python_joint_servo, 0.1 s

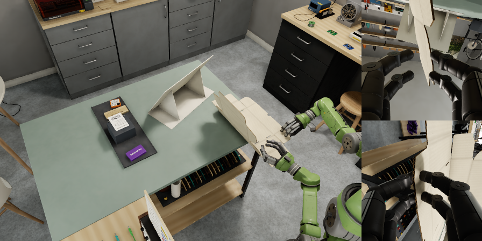R joints 26 36 13 36 103 -129 -58, 603 -226 876, 11 85 -52, 7 52 85, 0, tips 19 -10 145, 18 4 145, -18 5 145, -18 -9 146. L joints -48 -24 39 79 -72 -67 26, 542 4 977, 99 17 4, -16 97 -18, 24, tips 19 20 147, 18 -20 147, -18 -20 147, -18 20 147. Torso joints 705. Base. Camera 69 789 2075, 57 -35 -75, -51 -86 1
right.servo_j([0.453, 0.626, 0.222, 0.636, 1.789, -2.251, -1.007])
right.gripper.move(0.000)
right.move_thumb(0.019, -0.010, 0.145)
right.move_index(0.018, 0.004, 0.145)
right.move_middle(-0.018, 0.005, 0.145)
right.move_ring(-0.018, -0.009, 0.146)
left.servo_j([-0.832, -0.415, 0.678, 1.375, -1.250, -1.173, 0.450])
left.gripper.move(0.024)
left.move_thumb(0.019, 0.020, 0.147)
left.move_index(0.018, -0.020, 0.147)
left.move_middle(-0.018, -0.020, 0.147)
left.move_ring(-0.018, 0.020, 0.147)
torso.move(0.705)
base.move(0.000, 0.000, 0.000)

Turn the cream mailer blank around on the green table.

right.servo_j([0.450, 0.623, 0.226, 0.642, 1.780, -2.250, -1.003])
right.move_thumb(0.019, 0.011, 0.133)
right.move_index(0.018, -0.030, 0.121)
right.move_middle(-0.018, -0.027, 0.123)
right.move_ring(-0.018, 0.029, 0.118)
left.servo_j([-0.834, -0.409, 0.675, 1.371, -1.253, -1.178, 0.454])
